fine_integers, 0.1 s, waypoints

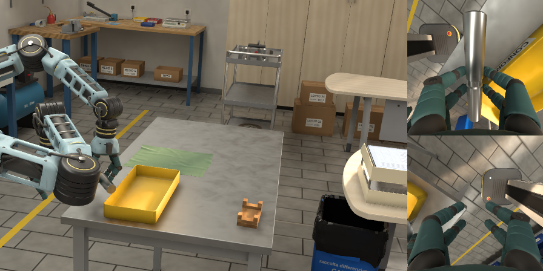R 305 -92 103, 0 0 -100, -100 0 0, 35, tips 19 -26 131, 19 26 131, -19 26 131, -19 -26 131. L 475 2 83, -8 0 -100, 100 0 -8, 24, tips 19 19 130, 19 -21 131, -19 -21 131, -19 19 131. Base. Camera 11 -1425 728, 47 82 -31, 88 -48 7
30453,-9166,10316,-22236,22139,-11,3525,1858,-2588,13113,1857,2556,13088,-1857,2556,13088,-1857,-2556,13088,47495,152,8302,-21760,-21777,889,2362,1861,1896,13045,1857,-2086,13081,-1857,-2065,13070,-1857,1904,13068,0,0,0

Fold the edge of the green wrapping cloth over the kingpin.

30449,-9258,10310,-22139,22326,64,3572,1858,-2625,13112,1857,2593,13094,-1857,2592,13095,-1857,-2592,13095,47415,122,8559,-21896,-21678,813,881,1859,-119,12148,1857,1243,11337,-1857,1202,11336,-1857,-1160,11499,-112,4495,-574
